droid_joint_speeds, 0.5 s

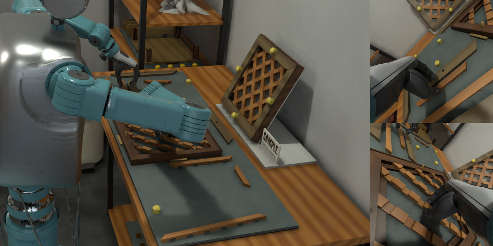R joints 88 22 -102 115 38 -61 68, 444 28 35, -2 3 -100, 77 63 0, 11, tips 16 33 124, 20 58 126, 4 59 125. L joints 99 93 -110 125 50 -41 45, 439 394 57, 0 0 -100, -100 9 0, 26, tips 16 -26 125, 21 -67 126, 4 -68 126. Torso joints 220. Base. Camera -177 -1454 965, 38 79 -48, 92 -39 8

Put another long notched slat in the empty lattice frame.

[0.00, 0.01, 0.00, 0.01, 0.00, -0.01, 0.00, 0.84, -0.005, -0.032, 0.009, 0.001, 0.025, 0.007, 0.000, 0.010, 0.003, 0.00, 0.00, 0.00, 0.00, 0.00, 0.00, 0.00, 0.73, 0.000, 0.000, 0.000, 0.000, 0.000, 0.000, 0.000, 0.000, 0.000, 0.000, 0.000, 0.000, 0.000]
